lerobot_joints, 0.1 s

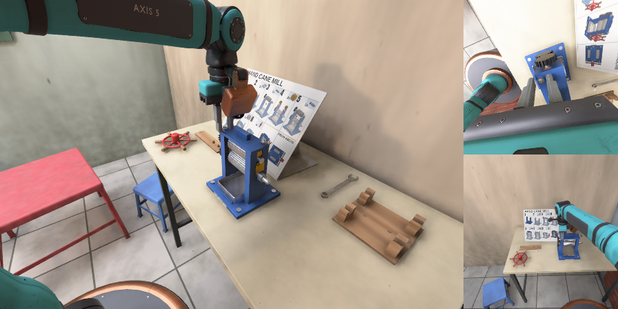R joints 3 -10 110 0 80 113, 546 -27 203, 0 0 -100, 90 -45 0, 23. Camera 134 -351 448, 68 50 -54, 58 -81 -1
{"j1.pos": 3.1, "j2.pos": -10.5, "j3.pos": 109.9, "j4.pos": -0.2, "j5.pos": 80.5, "j6.pos": 113.4, "grip.pos": 21}

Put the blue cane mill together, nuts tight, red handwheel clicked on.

{"j1.pos": 3.0, "j2.pos": -10.5, "j3.pos": 110.0, "j4.pos": -0.2, "j5.pos": 80.4, "j6.pos": 81.0, "grip.pos": 21}
